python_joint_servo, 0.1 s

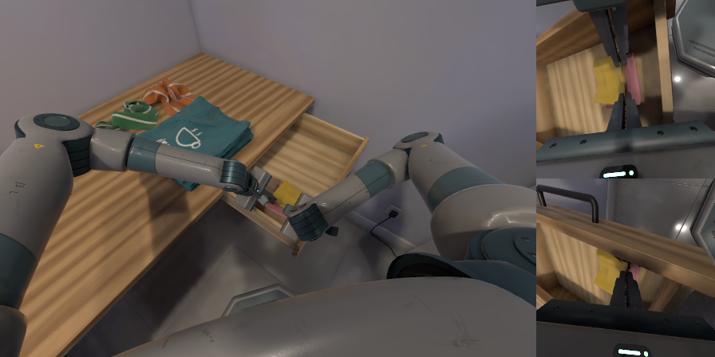R joints 57 38 -110 139 -164 101 -120, 417 -185 717, 50 -11 -86, -59 68 -43, 4. L joints 80 10 -119 105 52 -39 -28, 484 -131 713, 10 -46 -88, -59 68 -43, 4. Torso joints 674. Base. Head -15 55. Camera 125 -20 1388, 55 -15 -82, -26 -97 0
right.servo_j([0.998, 0.669, -1.912, 2.428, -2.864, 1.769, -2.086])
right.gripper.move(0.004)
left.servo_j([1.402, 0.175, -2.080, 1.838, 0.915, -0.681, -0.489])
left.gripper.move(0.004)
torso.move(0.674)
base.move(0.000, 0.000, 0.000)
head.move(-0.262, 0.959)

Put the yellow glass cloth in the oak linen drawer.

right.servo_j([1.026, 0.625, -1.980, 2.414, -2.863, 1.777, -2.023])
right.gripper.move(0.000)
left.servo_j([1.380, 0.194, -2.083, 1.853, 0.869, -0.689, -0.474])
torso.move(0.673)
